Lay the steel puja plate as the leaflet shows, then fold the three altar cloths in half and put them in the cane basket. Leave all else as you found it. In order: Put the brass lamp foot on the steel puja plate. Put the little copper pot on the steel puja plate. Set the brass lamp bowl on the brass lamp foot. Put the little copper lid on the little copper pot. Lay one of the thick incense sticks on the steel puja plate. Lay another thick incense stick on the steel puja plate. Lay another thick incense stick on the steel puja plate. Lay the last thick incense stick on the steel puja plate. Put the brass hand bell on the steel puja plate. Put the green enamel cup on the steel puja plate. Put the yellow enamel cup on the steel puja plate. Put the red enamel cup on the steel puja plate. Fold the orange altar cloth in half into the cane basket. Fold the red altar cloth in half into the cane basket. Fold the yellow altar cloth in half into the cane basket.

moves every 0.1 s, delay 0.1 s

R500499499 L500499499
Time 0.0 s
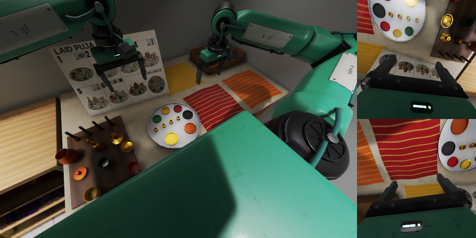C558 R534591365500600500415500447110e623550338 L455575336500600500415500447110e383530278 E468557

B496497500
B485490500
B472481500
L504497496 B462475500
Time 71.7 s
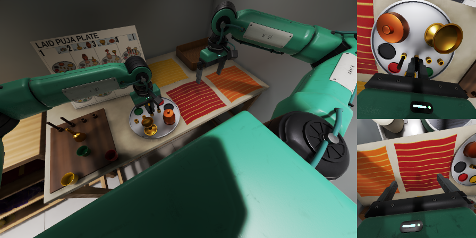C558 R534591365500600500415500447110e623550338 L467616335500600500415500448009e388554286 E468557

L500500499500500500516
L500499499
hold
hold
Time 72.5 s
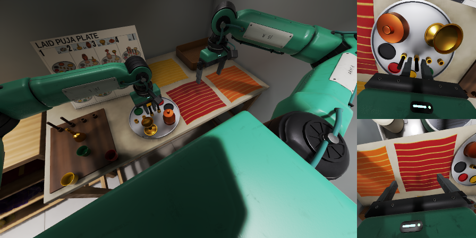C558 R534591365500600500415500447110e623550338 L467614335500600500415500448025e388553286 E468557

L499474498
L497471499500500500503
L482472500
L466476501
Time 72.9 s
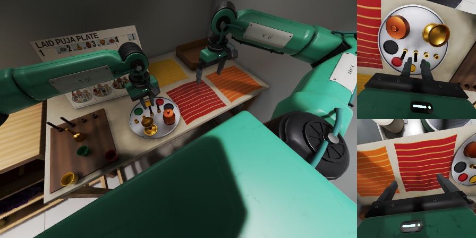C558 R534591365500600500415500447110e622550338 L461602336500600500415500448028e386547284 E468557

L458485500
L458493498
L458498496
L456499495
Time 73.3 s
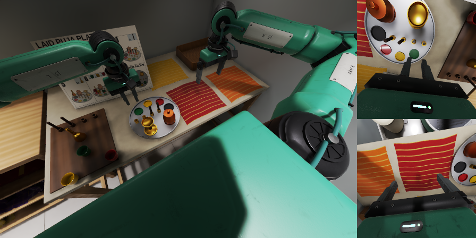C558 R534591365500600500415500447110e623550338 L445599335500600500415500448028e375546275 E468557

L454499493
L453499492
L453499492
L453499492e479501472
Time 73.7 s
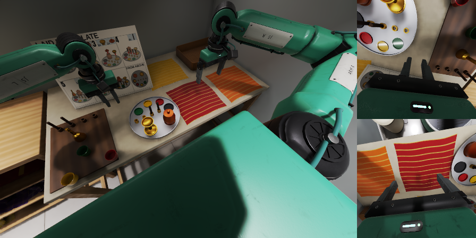C558 R534591365500600500415500447110e623550338 L422599332500600500415500448028e364547263 E468557

L453499491e481499472
L453499490e482500471
L454499489e484502472
L455499488e485503472
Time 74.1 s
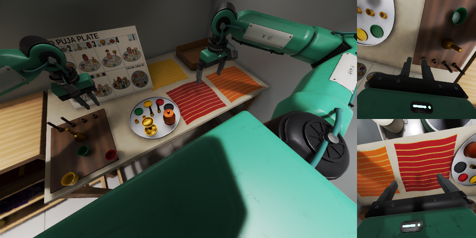C558 R535591365500600500415500447110e623550338 L405599329500600500415500448028e356547250 E468557

L457499488e487501473
L459499488
L462499487
L464501487
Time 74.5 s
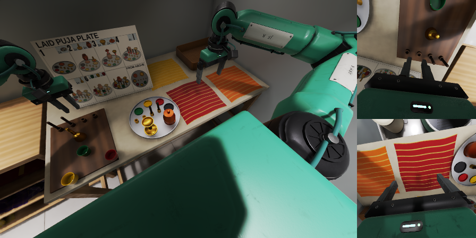C557 R535591365500600500415500447110e623550338 L387599324500600500415500448028e351547238 E468557

L469512487
L474523489
L485529493
L495528497
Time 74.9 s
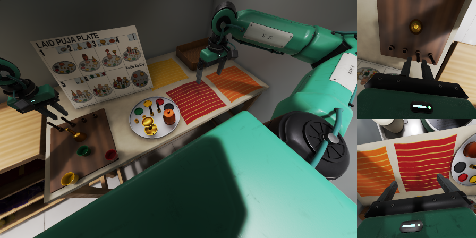C557 R535591365500600500415500447110e623550338 L376608319500600500415500448028e348552231 E468557

L501523499501500500500
L501516499
L500508499
hold
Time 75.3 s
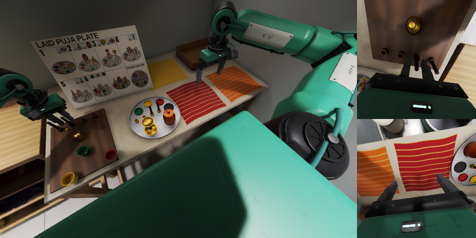C557 R535591365500600500415500447110e623550338 L376615319500600500415500448028e348556231 E468557

hold
hold
L501499499500500500496
hold
L500499499500500500496
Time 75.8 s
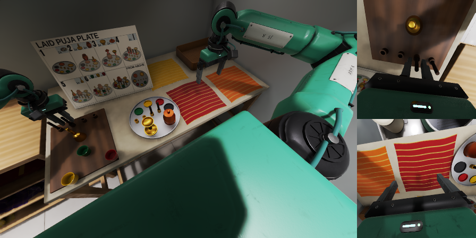C557 R535591365500600500415500447110e623550338 L376615319500600500415500448024e348555231 E468557

hold
L500499499500500500496
hold
L500499499500500500496
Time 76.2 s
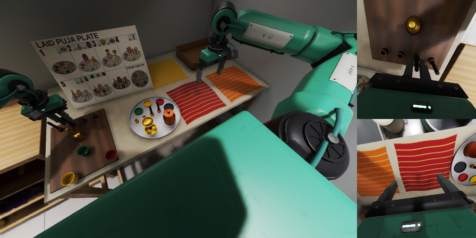C557 R535591365500600500415500447110e623550338 L376615319500600500415500448017e348555231 E468557

hold
L500499499500500500497
hold
L500499499500500500497
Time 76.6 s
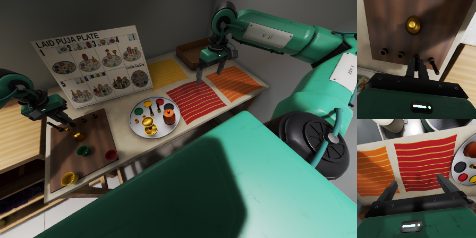C557 R535591365500600500415500447110e623550338 L376615319500600500415500448010e348555231 E468557

hold
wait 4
L500492499
L501483499
L503477500
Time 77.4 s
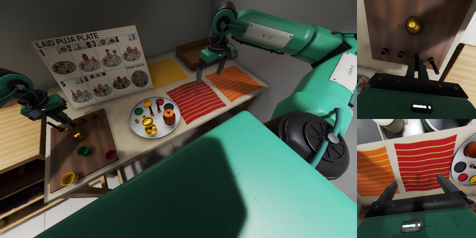C557 R535591365500600500415500447110e623550338 L376612319500600500415500448009e348554231 E468557

L509476502
L523478507e505487515
L536483511
L541491510
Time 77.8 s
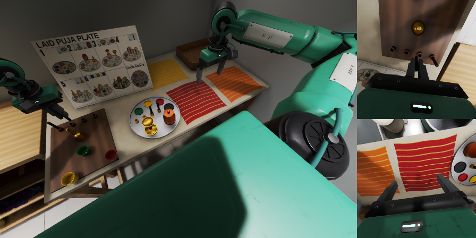C557 R535591365500600500415500447110e623550338 L385603323500600500415500448009e350549237 E468557

L541497507
L541499505
L542500503
L542501503
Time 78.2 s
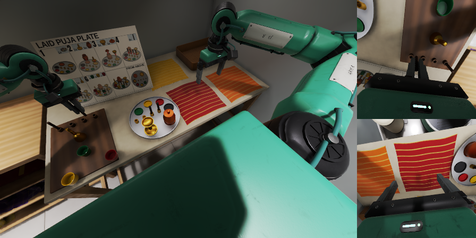C557 R535591365500600500415500447110e623550338 L403602326500600500415500448009e355549247 E468557

L542500503
L542500503
L543500503
L543500504e518497527
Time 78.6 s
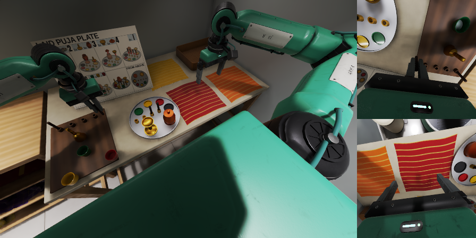C557 R534591365500600500415500447110e623550338 L422603328500600500415500447009e361549258 E468557

L543501504
L542501503
L541502502
L540503501
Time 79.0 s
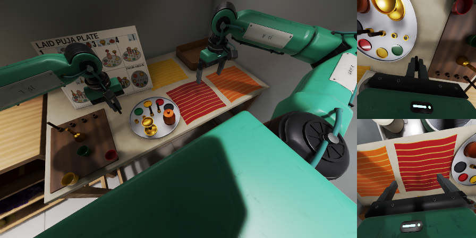C558 R534591365500600500415500447110e623550338 L438603329500600500415500448009e370548270 E468557

L538504500
L532507500
L525511499
L518511499
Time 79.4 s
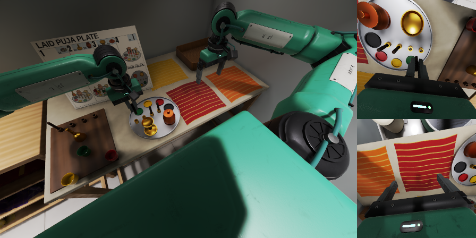C558 R534591365500600500415500447110e623550338 L454606330500600500415500448009e378550278 E468557

L511509499
L505505499
hold
hold
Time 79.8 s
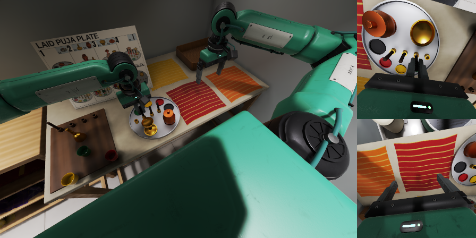C558 R534591365500600500415500447110e623550338 L458610330500600500415500448009e380552280 E468557

hold
L500500499
L500501499
L500502499
L499502499
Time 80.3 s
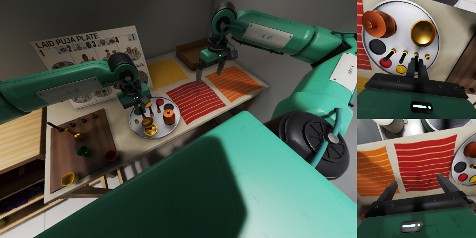C558 R534591365500600500415500447110e623550338 L458611330500600500415500448009e380552280 E468557

hold
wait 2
L500500498
L500502499
L500503499
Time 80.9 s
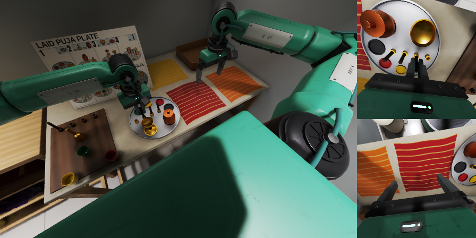C558 R534591365500600500415500447110e623550338 L458611330500600500415500448009e380553280 E468557

L500502499
hold
hold
hold
L500503498
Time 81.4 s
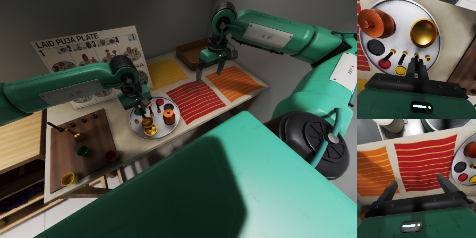C558 R534591365500600500415500447110e623550338 L458613330500600500415500448009e380553280 E468557

L500507498
L499509499
L500508499
L500504499
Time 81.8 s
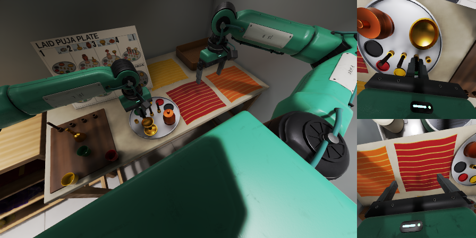C558 R534591365500600500415500447110e623550338 L458616330500600500415500448009e380555280 E468557

hold
hold
hold
L500501499500500500516
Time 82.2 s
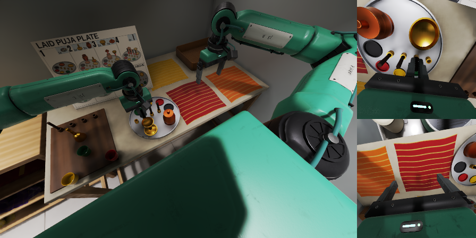C557 R534591365500600500415500447110e623550338 L458616330500600500415500448010e380555280 E468557

L500500499
hold
hold
hold
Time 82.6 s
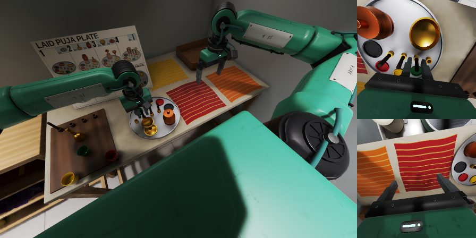C558 R534591365500600500415500447110e623550338 L458616330500600500415500448025e380555280 E468557

hold
hold
L500490499
L500481499
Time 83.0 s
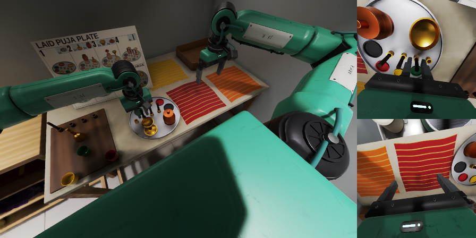C558 R534591365500600500415500447110e623550338 L458614330500600500415500448025e380554280 E468557

L500475499
L497472499500500500503
L484472500
L470476501
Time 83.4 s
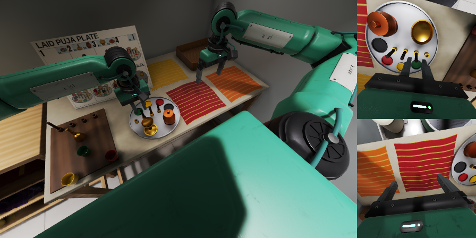C558 R534591365500600500415500447110e623550338 L453602331500600500415500448028e378549279 E468557

L461484500
L460492499
L459496498e479497477
L459498498
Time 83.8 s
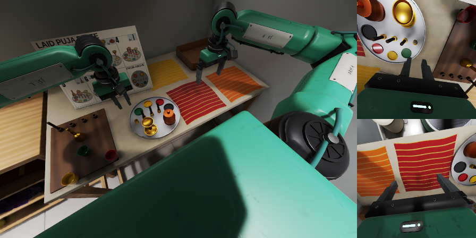C558 R534591365500600500415500447110e623550338 L438599331500600500415500448028e369546269 E468557

L458498497
L457498495
L457498494
L458498494
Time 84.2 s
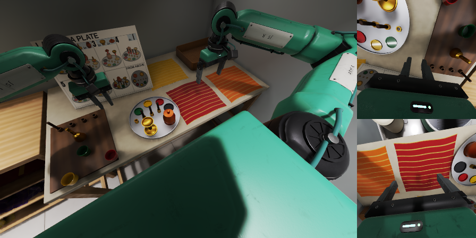C558 R534591365500600500415500447110e623550338 L420598329500600500415500448028e361547258 E468557

L458499493
L458499492
L458499490
L459499489
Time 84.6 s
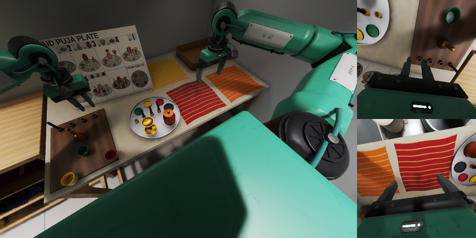C557 R535591365500600500415500447110e623550338 L399598325500600500415500448028e354548246 E468557

L459500487e488498472
L459500486e489498472
L458499485
L459500485
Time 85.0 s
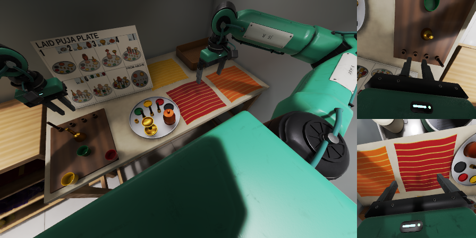C557 R535591365500600500415500447110e623550338 L383598320500600500415500448028e349548234 E468557

L461501485
L465503485
L470513487
L477524489
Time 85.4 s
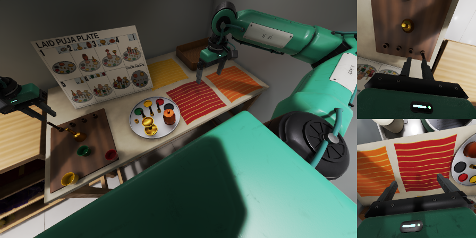C557 R535591365500600500415500447110e623550338 L367603314500600500415500448028e347550224 E468557

L487530494
L496528497
L501522499
L501515499
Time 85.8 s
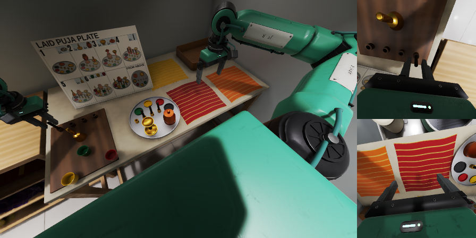C557 R535591365500600500415500447110e623550338 L365614313500600500415500448028e346555222 E468557

L501507500501500500500
hold
L500499499
hold
L500499499500500500496
